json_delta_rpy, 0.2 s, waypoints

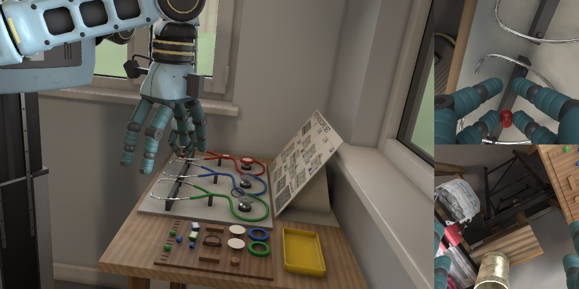R 535 -68 334, 0 0 -100, 0 100 0, 112, tips 19 -66 131, 19 66 131, -19 66 131, -19 -66 131. L 139 492 87, 0 -1 -100, 68 73 0, 7, tips 19 12 130, 19 -11 130, -19 -14 131, -19 13 130. Base. Camera 868 -474 522, -49 81 -31, 83 54 9

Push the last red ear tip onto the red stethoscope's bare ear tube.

{"right": {"position": {"x": -0.1, "y": -0.2, "z": 0.1}}, "left": {"position": {"x": -54.9, "y": 47.8, "z": 0.0}, "rotation": {"roll": 0.5, "pitch": 0.1, "yaw": -11.0}, "grip": 0.05, "index": {"index_x": 0.0, "index_y": 0.4, "index_z": -0.1}, "middle": {"middle_x": 0.0, "middle_y": 2.1, "middle_z": -1.3}, "ring": {"ring_x": 0.0, "ring_y": -2.0, "ring_z": -0.7}}, "base": {"forward": 0.1, "left": -0.1, "turn_left": 0.0}}
